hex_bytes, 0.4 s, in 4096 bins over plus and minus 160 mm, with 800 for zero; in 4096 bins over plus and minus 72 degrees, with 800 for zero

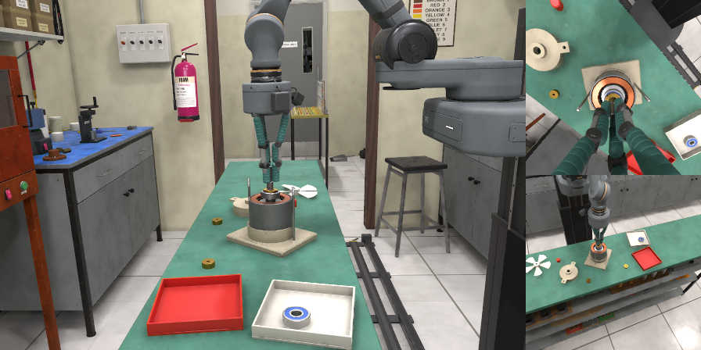R 8 225 891, 1 100 0, 100 -1 -10, 9. Base. Camera 1232, -1 24 97, 100 3 0

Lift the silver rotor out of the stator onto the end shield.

8007FD799800800800FFF800800800
